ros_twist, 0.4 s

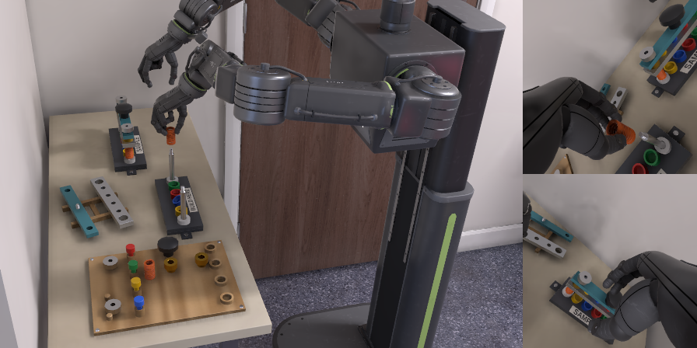R 494 -311 214, 0 0 -100, 100 0 0, 40, tips 13 13 104, 20 66 105, 5 66 105, -9 34 55, -18 32 50. L 493 -164 159, 0 1 -100, -97 26 0, 13, tips 13 -25 104, 20 -51 106, 5 -51 105, -9 -36 47, -18 -35 43. Base. Camera 666 1125 856, -25 -81 -53, -96 27 4

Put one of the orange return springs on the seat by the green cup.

right_twist: {linear: {x: 0.000, y: 0.001, z: 0.000}, angular: {x: 0.00, y: 0.00, z: 0.00}}
right_gripper: {position: 0.040}
right_thumb: {thumb_x: 0.000, thumb_y: 0.000, thumb_z: 0.000}
right_index: {index_x: 0.000, index_y: 0.000, index_z: 0.000}
right_middle: {middle_x: 0.000, middle_y: 0.000, middle_z: 0.000}
right_ring: {ring_x: 0.000, ring_y: 0.000, ring_z: 0.000}
right_little: {little_x: 0.000, little_y: 0.000, little_z: 0.000}
left_twist: {linear: {x: -0.003, y: -0.003, z: -0.019}, angular: {x: 0.00, y: 0.00, z: 0.00}}
left_gripper: {position: 0.000}
left_thumb: {thumb_x: 0.000, thumb_y: 0.000, thumb_z: 0.000}
left_index: {index_x: 0.000, index_y: 0.000, index_z: 0.000}
left_middle: {middle_x: 0.000, middle_y: 0.000, middle_z: 0.000}
left_ring: {ring_x: 0.000, ring_y: 0.000, ring_z: 0.000}
left_little: {little_x: 0.000, little_y: 0.000, little_z: 0.000}
cmd_vel: {linear: {x: 0.000, y: 0.000}, angular: {z: 0.000}}
